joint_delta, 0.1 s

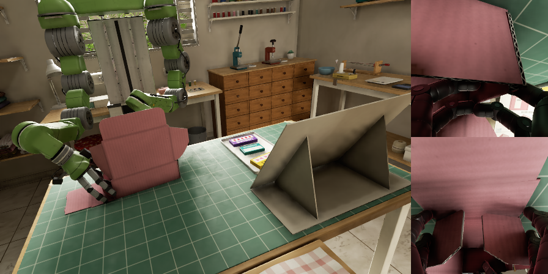R joints 6 4 29 74 158 146 -59, 494 -101 23, -8 57 -82, -99 -13 0, 123, tips 18 -71 145, 18 68 146, -18 76 147, -18 -78 145. L joints -34 -32 42 100 109 102 112, 469 122 56, 64 32 -70, -43 90 2, 7, tips 19 16 130, 18 -7 126, -18 -12 130, -18 0 125. Torso joints 737. Base. Camera 1206 88 453, -89 19 -41, 25 96 -9

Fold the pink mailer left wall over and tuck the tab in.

R500497492507514480510485t501501500i500495501m500494503r500503501 L501508488489503493519493t500486493i500510494m500524486r500490494 B500500500
